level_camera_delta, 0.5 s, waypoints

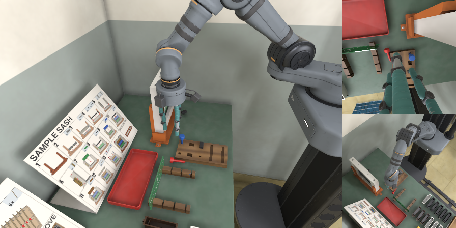R -9 539 571, 2 100 0, -40 1 92, 50. Base. Camera 1468, -2 64 77, 100 3 0

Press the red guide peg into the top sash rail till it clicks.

R477580462500500501501 B500500500
